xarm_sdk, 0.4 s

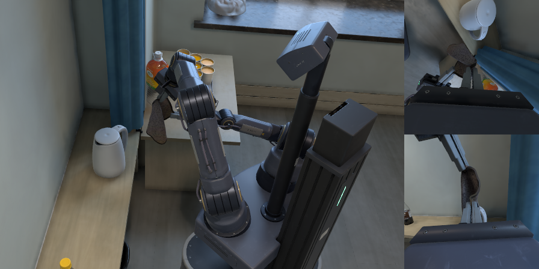R 499 2 263, 55 81 18, 83 -56 1, 2. L 513 54 365, 44 1 -90, 89 12 44, 3. Camera -473 954 1403, 48 -56 -67, -71 -70 9
right.set_servo_cartesian([498.6, 2.2, 262.8, 2.2, -79.7, -126.5])
right.set_gripper_position(17)
left.set_servo_cartesian([513.1, 53.6, 364.7, 153.9, 2.6, 96.6])
left.set_gripper_position(26)

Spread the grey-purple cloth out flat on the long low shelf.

right.set_servo_cartesian([466.2, 34.5, 264.4, 12.9, -89.4, -134.7])
right.set_gripper_position(1)
left.set_servo_cartesian([496.5, 94.3, 340.8, 154.2, -5.1, 82.5])
left.set_gripper_position(2)
